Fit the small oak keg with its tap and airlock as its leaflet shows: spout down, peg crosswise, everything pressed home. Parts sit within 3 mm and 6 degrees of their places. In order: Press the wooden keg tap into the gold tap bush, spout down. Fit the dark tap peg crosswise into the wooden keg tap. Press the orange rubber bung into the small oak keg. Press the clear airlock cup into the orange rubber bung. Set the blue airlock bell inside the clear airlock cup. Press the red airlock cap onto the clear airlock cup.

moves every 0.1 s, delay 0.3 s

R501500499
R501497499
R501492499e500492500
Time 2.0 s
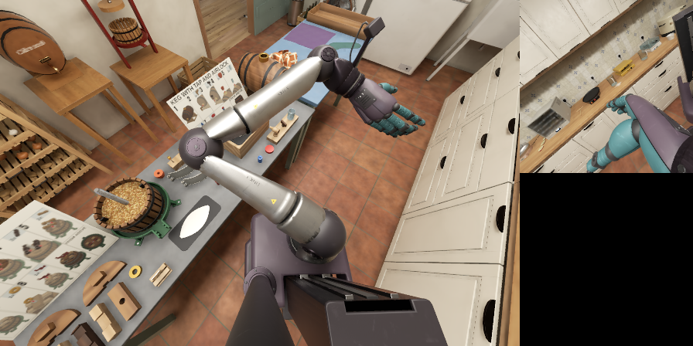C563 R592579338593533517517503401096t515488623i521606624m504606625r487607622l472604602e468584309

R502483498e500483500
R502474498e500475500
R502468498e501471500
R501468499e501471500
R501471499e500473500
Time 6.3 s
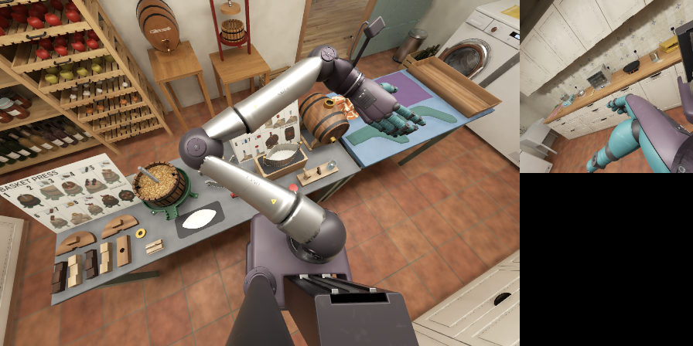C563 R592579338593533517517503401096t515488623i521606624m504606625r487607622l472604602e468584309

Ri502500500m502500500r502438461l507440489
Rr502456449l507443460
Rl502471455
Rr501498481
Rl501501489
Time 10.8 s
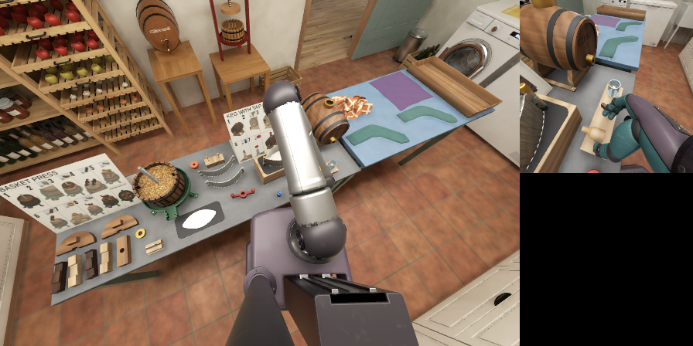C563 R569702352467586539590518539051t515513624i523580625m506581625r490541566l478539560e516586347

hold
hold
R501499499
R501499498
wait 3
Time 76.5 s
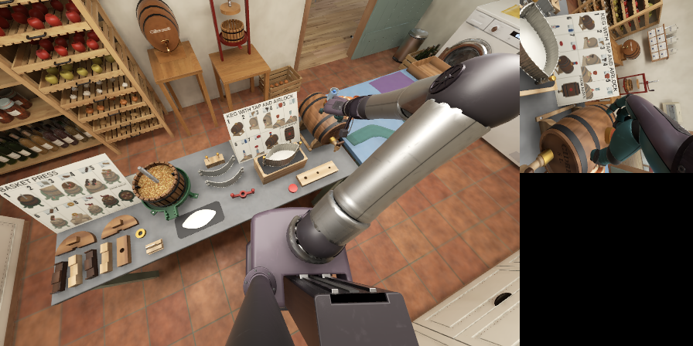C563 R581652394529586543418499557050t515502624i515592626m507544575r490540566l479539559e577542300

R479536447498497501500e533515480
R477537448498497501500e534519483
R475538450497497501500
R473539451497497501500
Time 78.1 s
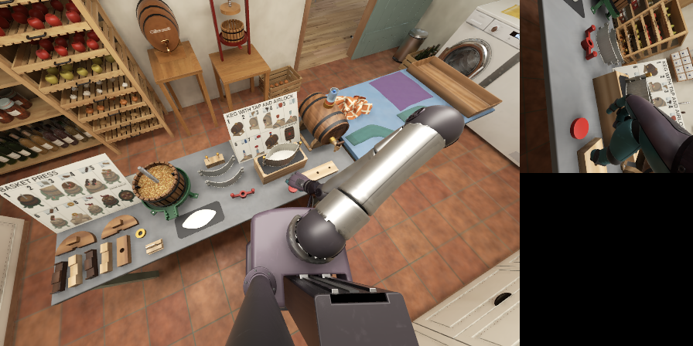C563 R546710337519591537411500546050t515502624i515592626m507544575r490540566l479539559e600583321

hold
hold
hold
R502509504t500506500i500497499
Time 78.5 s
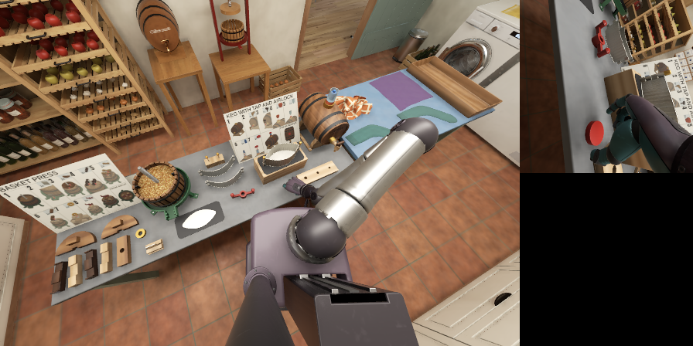C563 R545718337519591537411500546050t515502624i515592626m507544575r490540566l479539559e601592323

R504518508
R505522509501500499500i500496500
R505517507t500505500i500494500
R503510503t500505500i500494500
R501504501500500500500i500495500
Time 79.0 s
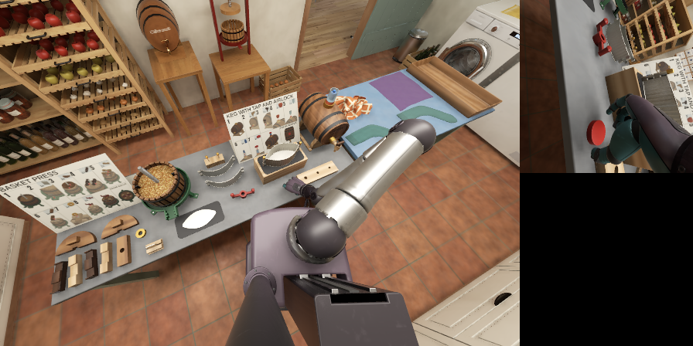C563 R546720339519591537411500545045t515506624i515589625m507544575r490540566l479539559e601594324

Rt500504500i500495500
Ri500494500
Rt501504500
Rt501504500i500495500
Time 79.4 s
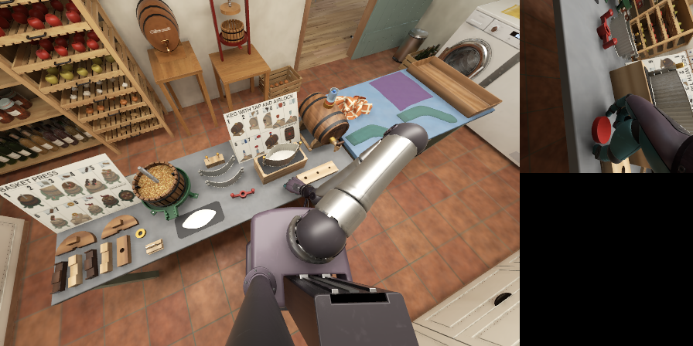C563 R547725341519591538411500545037t514511624i515583625m507544575r490540566l479539559e601599325

Ri500495500
Rt501504500
Rt501504500i501495500
Rt501504500i501495500
Rt501500500i501499500
Rt502510499i502490499m500500498r500500499l500500499
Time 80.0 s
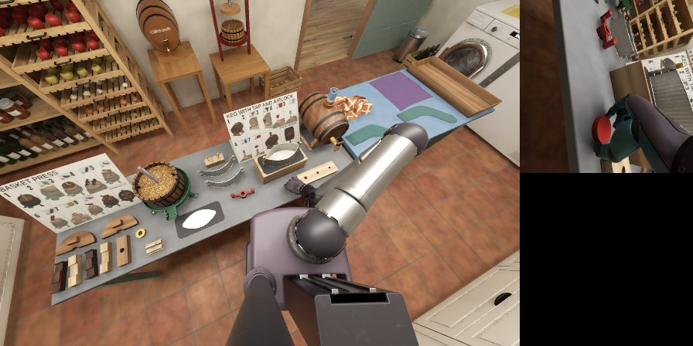C563 R547725341519591538411500545030t514515624i514577625m507544575r490540566l479539559e601598325

Rt503520497i503480496m500500497r500500497l500500497
Rt503526495i504474494m500500497
Rm500500497r500500497l501500497
R501499499t502526494i503473493m500500497r500500497l501501498
R501489499t503526494m500500497l501501498
R502476500m500500497r500500497l500500498
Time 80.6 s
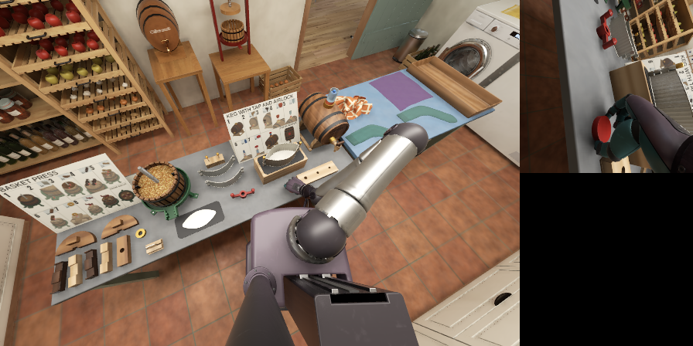C563 R547725341519591538411500545027t514517624i515576625m507544572r490540563l479539557e601598325

R506460504e499455484
R513451509m500500497r500501497l500500498
R521446516
R526446522t502527493m500500497l500501498
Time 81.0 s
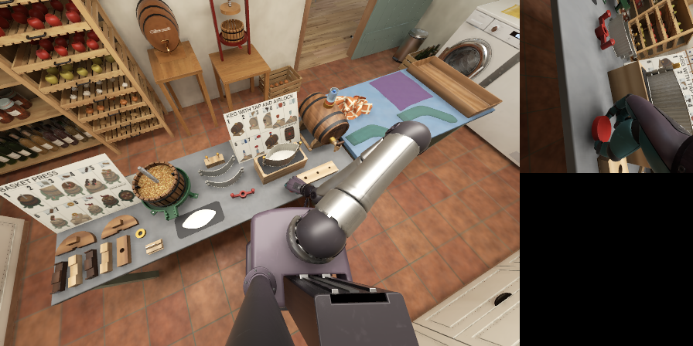C563 R547720341519591538411500545027t515517624i514575625m507544568r491540560l479540554e601591323

R528448528m500500497r499501499
R528449533e502455448
R527451537e505467448
R527452540500501500500t501526494m500501499r500501499l500501499e496470462
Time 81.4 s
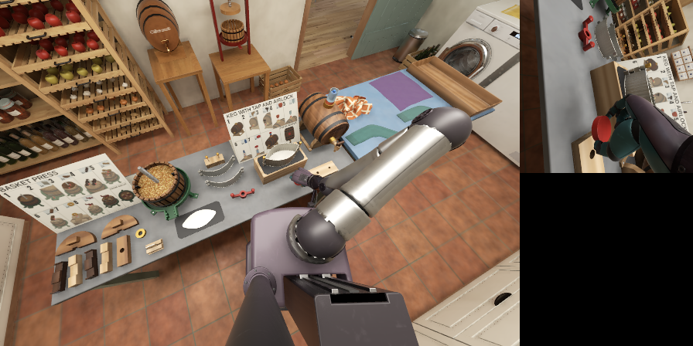C563 R554702347519591538411500545027t515517624i514575625m507544565r491541557l479540552e600569310

R527454543e476466486
R525455545
R522455546
R521456545
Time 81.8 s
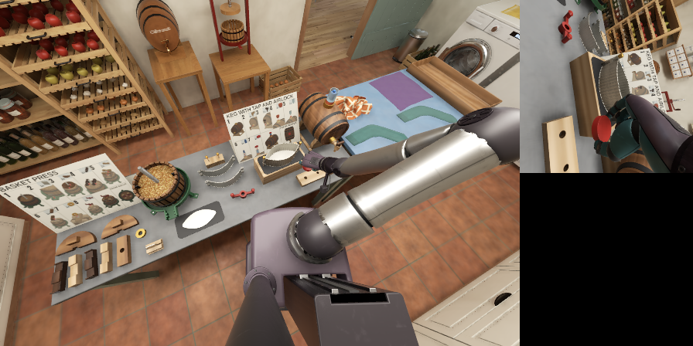C563 R564685360519591537411500546027t515517624i514575625m507544562r490542556l478541551e598557297

R522456545
R522456546
R522457547500501500500
R521457548
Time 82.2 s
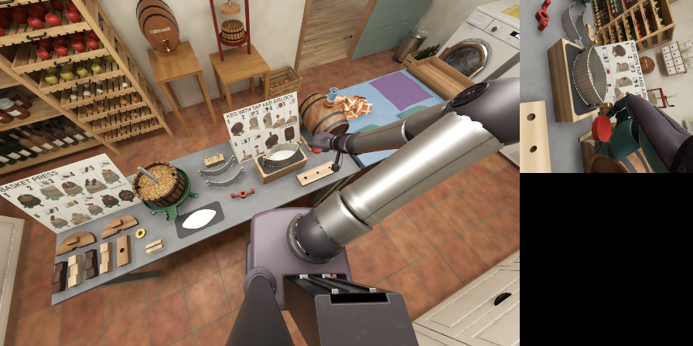C563 R572670376519591537411500546027t514517624i514575625m507545562r490542556l478542551e582546301

R521458548e487501514
R520458549
R520460550
R519462552
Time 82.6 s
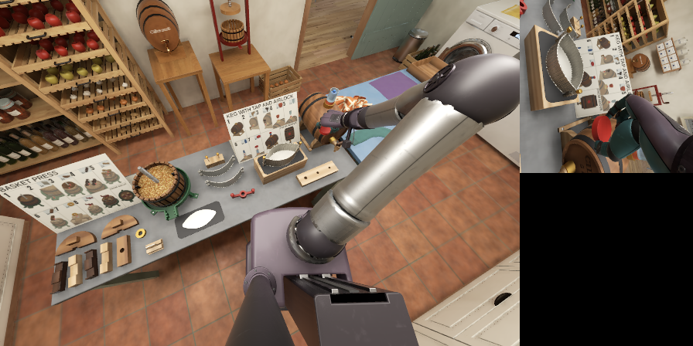C563 R580655392519591537411500546027t514517624i514575625m507545562r490542556l478542551e574544307

R517464554
R514467556
R512473556e502530533
R510482554501501500500
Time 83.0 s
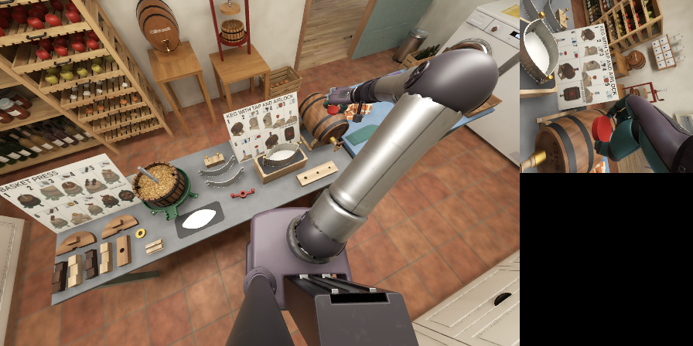C563 R586643408519591537411500546027t514517624i514575625m507545562r490542556l478542551e572546312

R508497542
R505510528
R502513513
hold
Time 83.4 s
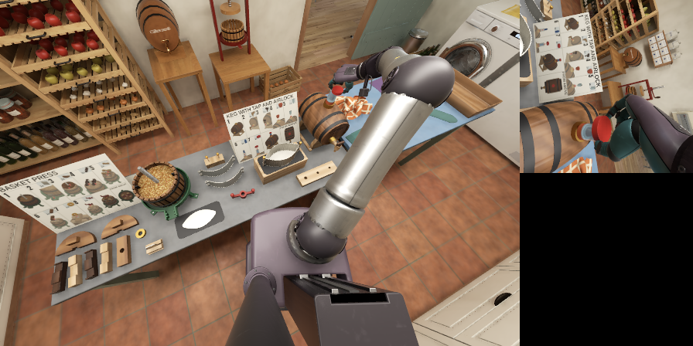C563 R591633429519591537412500547027t514517624i514575625m507545562r490542556l478542551e573559326

hold
hold
R501504501501500500500
R501509503501500501500
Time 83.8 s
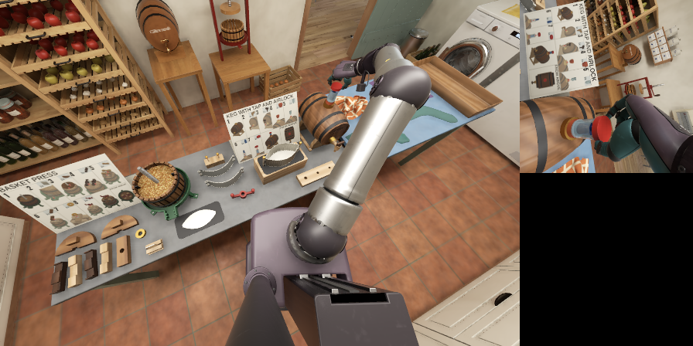C563 R592637435519591537412500547027t514517624i514575625m507545562r490542556l478542551e573563329

R501512502
R500510501501500501500
R500510499
R499512499
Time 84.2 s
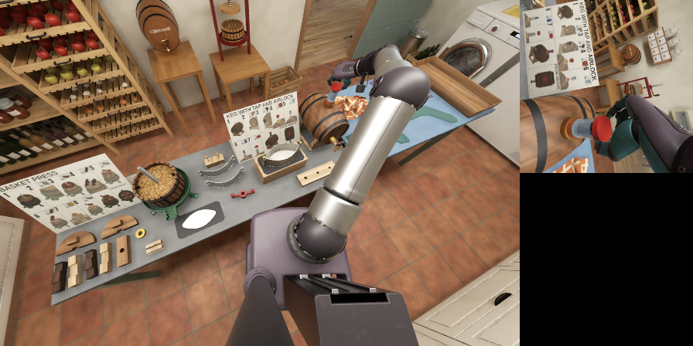C563 R593638435519591537412499547027t514517624i514575625m507545562r490542556l478542551e574564329

R499512499
R499512499
R499514499
R499515499
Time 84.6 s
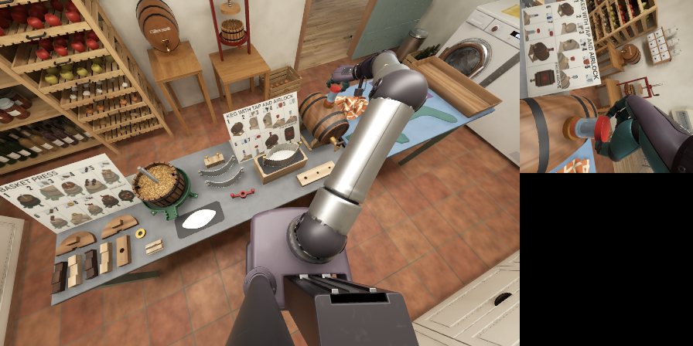C563 R593642436518591538412498547027t513518624i514575625m507545562r490542556l478542551e575565330

R499512498
Rt506526493i504477493r500501500
hold
hold
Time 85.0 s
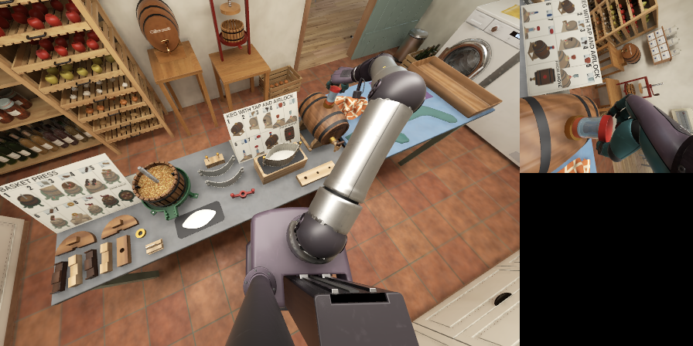C563 R593645436519590539412498547021t510521624i515570624m507545562r490542556l478542551e575567331

R498501497
R498497497t508525493i504478494
R498494497
R498492497
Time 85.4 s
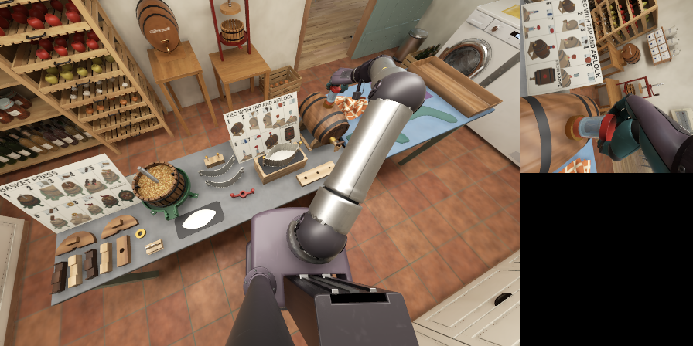C563 R593645436518590539412497547020t510522623i515569624m507545562r490543556l478542551e575567331

R498492497
hold
hold
hold
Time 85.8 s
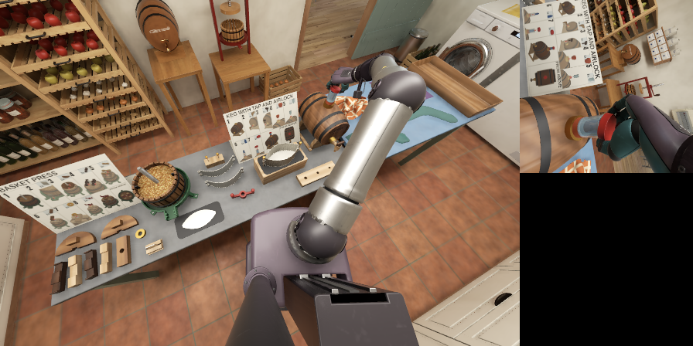C563 R593644436518591538412498547020t513522624i516570625m507545562r490543556l478542551e575566330

R499491498e501498498
R499489498t506524493
R499488498
hold
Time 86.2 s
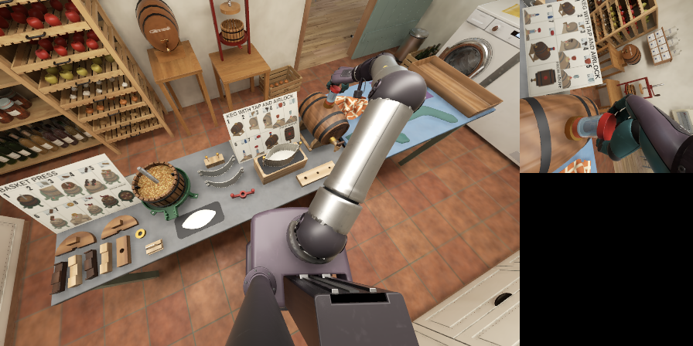C563 R593644435518591538412498547020t513522624i516570625m507545562r490543556l478542551e575566330

hold
hold
R498491499502500497500
R498490499503500495500
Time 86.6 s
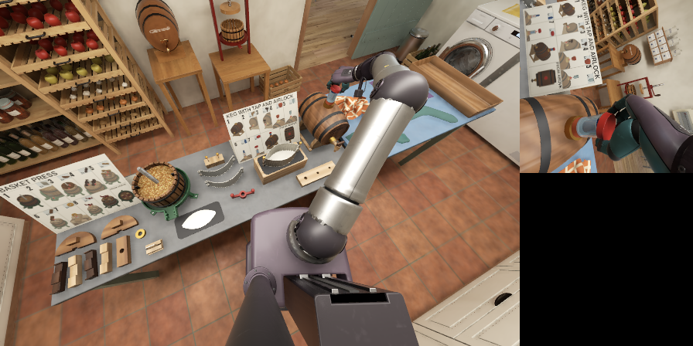C564 R593643435518591538412498547020t515522624i517570625m507545562r490543556l478542551e575566329

R498490498504501493500
R498491498503501493500
R497494498503501492500
R498497498503500492500
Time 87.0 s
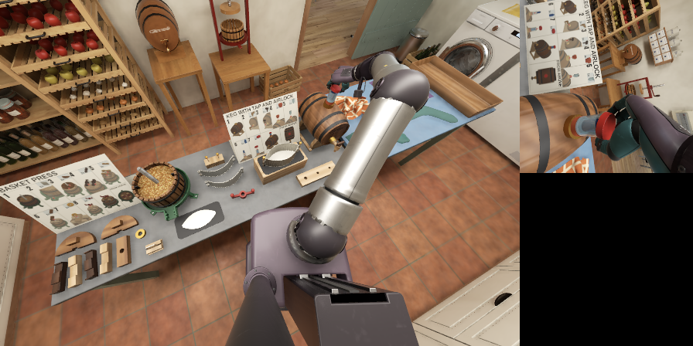C563 R593642435522589540412501547018t516523623i516569625m507545562r490543556l478542551e574564328

R499499498503500492500
R500499499503500493500t501516497i500488498r499500499
R500499499503500493500t501515497
R500498499503500493500
